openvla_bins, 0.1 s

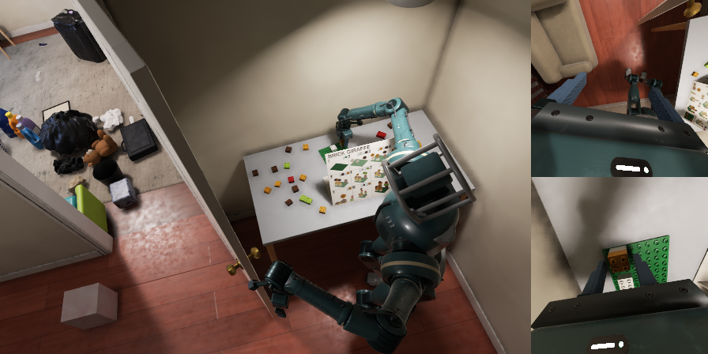R 443 -204 1971, 15 54 83, 34 76 -56, 47. L 66 379 1112, 14 55 82, 21 -83 52, 110. Base. Camera 1625, -14 -55 -82

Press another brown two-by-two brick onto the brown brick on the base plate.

126 126 123 128 128 128 110 128 128 128 128 128 128 255 128 128 128
